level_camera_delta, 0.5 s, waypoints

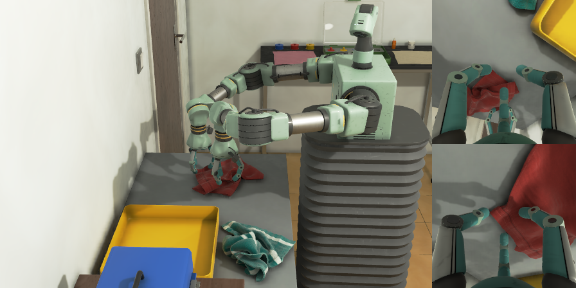R -88 1057 1924, 0 100 0, 53 0 -85, 60, tips 0 -38 147, 33 19 147, -33 19 147. L 7 974 1689, 0 100 0, -59 0 -81, 51, tips 0 33 146, 29 -17 147, -29 -17 147. Base. Camera 1891, -1 45 89, 100 2 0

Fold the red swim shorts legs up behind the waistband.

R503512497500500500499t500500500i499500500m499500500 L500500500500500500499i500500500m500500500 B500500500
